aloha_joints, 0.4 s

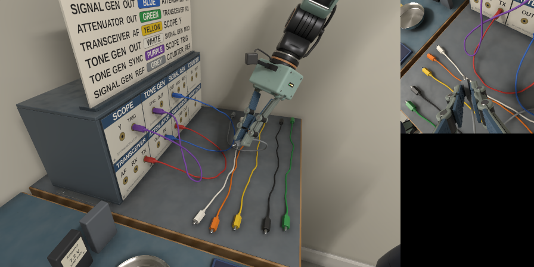R joints 18 29 2 124 55 36 -132, 464 18 128, 20 46 -86, 93 -37 2, 14. Torso joints 443. Camera 235 477 440, 54 -67 -51, -79 -62 -3
[0.322, 0.508, 0.041, 2.161, 0.953, 0.636, -2.310, 0.10, 0.443]

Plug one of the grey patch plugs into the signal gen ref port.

[0.435, 0.481, -0.059, 2.092, 0.945, 0.690, -2.178, 0.00, 0.443]
